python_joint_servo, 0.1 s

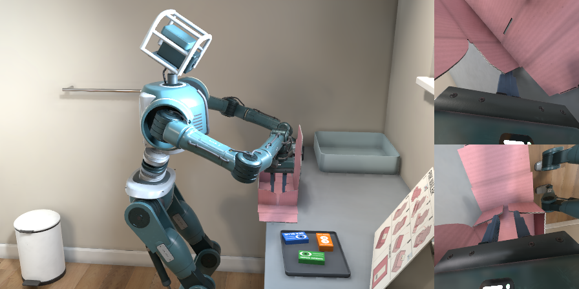R joints 69 22 -79 97 71 -95 -19, 436 -46 874, 0 1 -100, -100 -1 0, 31. L joints 55 58 -72 85 103 -48 37, 529 252 828, 29 -56 -78, -32 71 -63, 0. Torso joints 390. Base. Camera 389 -1756 1599, -10 95 -31, 99 11 0
right.servo_j([1.200, 0.382, -1.376, 1.689, 1.237, -1.650, -0.323])
right.gripper.move(0.031)
left.servo_j([0.956, 1.009, -1.253, 1.488, 1.794, -0.834, 0.645])
left.gripper.move(0.000)
torso.move(0.390)
base.move(0.000, 0.000, 0.000)

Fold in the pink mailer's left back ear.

right.servo_j([1.191, 0.382, -1.382, 1.681, 1.234, -1.641, -0.328])
right.gripper.move(0.032)
left.servo_j([0.931, 1.029, -1.244, 1.520, 1.807, -0.804, 0.637])
